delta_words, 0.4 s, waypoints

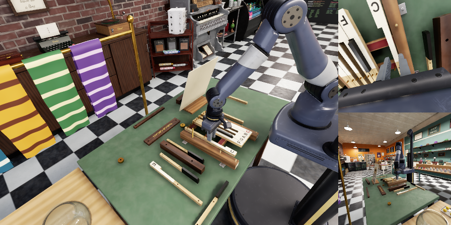R 161 631 603, 0 100 0, -69 0 -72, 21. Base. Camera 712, -4 61 79, 100 6 0

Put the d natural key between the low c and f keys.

R right 40 up 30 away 69 cw 30 open 4 B500500500
